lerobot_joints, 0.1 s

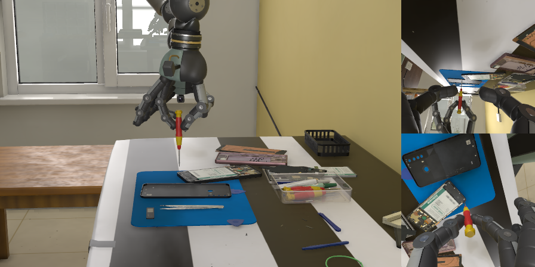R joints 98 -8 -120 105 -55 4 38, 330 85 813, -9 2 -100, -96 28 9, 5, tips 0 -13 144, 23 78 145, 0 10 146, -23 78 145. L joints 77 80 -122 112 -29 24 -63, 347 263 786, 0 -71 -70, 100 0 0, 29, tips 0 25 129, 23 -102 129, 0 -22 131, -23 -103 129. Torso joints 727. Base. Camera 307 -1061 1051, 6 97 -22, 100 -6 0
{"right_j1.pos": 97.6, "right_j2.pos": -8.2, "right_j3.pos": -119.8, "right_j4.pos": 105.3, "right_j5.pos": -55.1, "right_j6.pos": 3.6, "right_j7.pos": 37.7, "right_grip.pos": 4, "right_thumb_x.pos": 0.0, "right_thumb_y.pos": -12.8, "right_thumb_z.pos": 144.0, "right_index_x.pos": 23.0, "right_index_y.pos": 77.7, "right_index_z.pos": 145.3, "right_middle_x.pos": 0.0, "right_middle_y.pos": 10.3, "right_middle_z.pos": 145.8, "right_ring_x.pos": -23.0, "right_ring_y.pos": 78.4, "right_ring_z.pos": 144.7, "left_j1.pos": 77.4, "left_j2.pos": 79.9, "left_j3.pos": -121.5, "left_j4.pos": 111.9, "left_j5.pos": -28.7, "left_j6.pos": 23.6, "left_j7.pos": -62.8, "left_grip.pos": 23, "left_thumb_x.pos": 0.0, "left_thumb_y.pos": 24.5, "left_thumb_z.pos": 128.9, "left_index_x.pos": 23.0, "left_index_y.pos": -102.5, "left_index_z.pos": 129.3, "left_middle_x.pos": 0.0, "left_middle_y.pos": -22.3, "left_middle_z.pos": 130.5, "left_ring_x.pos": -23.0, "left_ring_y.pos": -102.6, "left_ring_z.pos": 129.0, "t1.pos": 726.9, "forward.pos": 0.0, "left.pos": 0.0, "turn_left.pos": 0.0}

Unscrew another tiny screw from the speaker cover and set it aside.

{"right_j1.pos": 97.8, "right_j2.pos": -9.0, "right_j3.pos": -120.8, "right_j4.pos": 104.7, "right_j5.pos": -54.4, "right_j6.pos": 4.2, "right_j7.pos": 32.3, "right_grip.pos": 0, "right_thumb_x.pos": 0.0, "right_thumb_y.pos": 4.8, "right_thumb_z.pos": 135.5, "right_index_x.pos": 23.0, "right_index_y.pos": 77.7, "right_index_z.pos": 144.5, "right_middle_x.pos": 0.0, "right_middle_y.pos": -20.4, "right_middle_z.pos": 127.0, "right_ring_x.pos": -23.0, "right_ring_y.pos": 78.1, "right_ring_z.pos": 144.8, "left_j1.pos": 77.4, "left_j2.pos": 79.9, "left_j3.pos": -121.5, "left_j4.pos": 111.9, "left_j5.pos": -28.7, "left_j6.pos": 23.6, "left_j7.pos": -62.8, "left_grip.pos": 23, "left_thumb_x.pos": 0.0, "left_thumb_y.pos": 25.2, "left_thumb_z.pos": 128.9, "left_index_x.pos": 23.0, "left_index_y.pos": -102.1, "left_index_z.pos": 129.5, "left_middle_x.pos": 0.0, "left_middle_y.pos": -22.2, "left_middle_z.pos": 130.5, "left_ring_x.pos": -23.0, "left_ring_y.pos": -102.0, "left_ring_z.pos": 129.6, "t1.pos": 726.9, "forward.pos": 0.0, "left.pos": 0.0, "turn_left.pos": 0.0}
